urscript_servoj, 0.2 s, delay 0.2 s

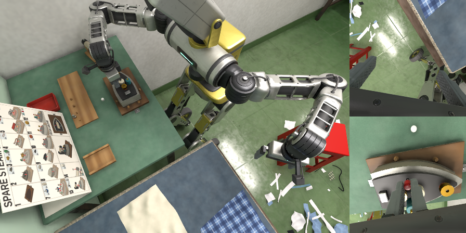R joints 85 53 -75 122 -86 101 73, 365 -193 113, 0 0 -100, -7 -100 0, 13. L joints 90 144 -71 133 -77 104 -155, 90 479 147, 0 0 -100, 57 -82 0, 110. Torso joints 373. Base. Camera 463 395 863, -25 -35 -90, -79 61 -1
servoj([1.4863, 0.9274, -1.3101, 2.1229, -1.5081, 1.7627, 1.2691]) # right
rq_move(226) # right
servoj([1.5729, 2.5202, -1.2457, 2.3156, -1.3451, 1.8118, -2.7088]) # left
rq_move(0) # left
set_torso([0.373])
set_base([0.000, 0.000, 0.0000])

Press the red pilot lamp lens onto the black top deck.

servoj([1.4667, 0.9322, -1.3203, 2.1286, -1.5309, 1.7463, 1.2664]) # right
rq_move(254) # right
set_base([0.000, 0.000, -0.0001])
